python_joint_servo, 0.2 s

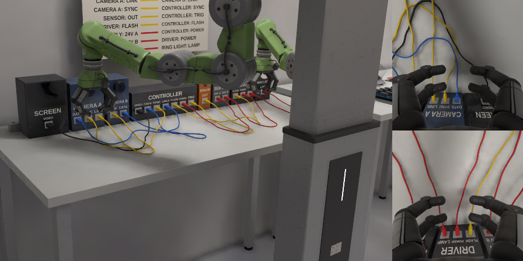R joints 17 -6 66 53 61 -148 -43, 503 -325 74, 0 0 -100, 6 100 0, 40, tips 19 -28 131, 18 28 131, -18 28 130, -18 -28 131. L joints 28 -1 74 37 127 140 8, 498 416 95, 1 0 -100, 1 100 0, 40, tips 19 28 130, 18 -28 130, -18 -28 131, -18 28 131. Torso joints 726. Base. Camera -960 1098 551, 76 -57 -30, -59 -80 2
right.servo_j([0.298, -0.112, 1.155, 0.924, 1.057, -2.585, -0.758])
right.gripper.move(0.040)
right.move_thumb(0.019, -0.028, 0.131)
right.move_index(0.018, 0.028, 0.131)
right.move_middle(-0.018, 0.028, 0.130)
right.move_ring(-0.018, -0.028, 0.131)
left.servo_j([0.487, -0.025, 1.297, 0.642, 2.209, 2.441, 0.133])
left.gripper.move(0.040)
left.move_thumb(0.019, 0.028, 0.130)
left.move_index(0.018, -0.028, 0.130)
left.move_middle(-0.018, -0.028, 0.131)
left.move_ring(-0.018, 0.028, 0.131)
torso.move(0.726)
base.move(0.000, 0.000, 0.000)

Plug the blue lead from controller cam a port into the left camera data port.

right.servo_j([0.298, -0.110, 1.153, 0.924, 1.056, -2.583, -0.759])
right.move_middle(-0.018, 0.028, 0.131)
left.servo_j([0.519, -0.146, 1.447, 0.643, 2.141, 2.526, 0.035])
left.move_index(0.018, -0.027, 0.131)
